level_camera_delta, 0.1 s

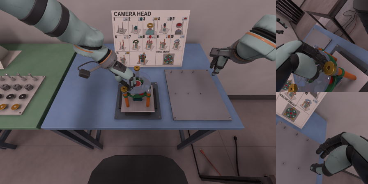R 284 304 317, 0 100 0, 35 0 94, 23, tips 13 22 105, 20 57 105, 5 57 105. L -46 358 274, 0 100 0, -99 0 16, 0, tips 7 -45 98, 19 -48 105, 8 -48 105. Base. Head 0 48. Camera 508, 0 82 58, 100 0 0

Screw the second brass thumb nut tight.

R499501502500500500500t500500500i500501500m500501500 L497501504500500500525t505529506i501485500m497484500 B500500500 E500500
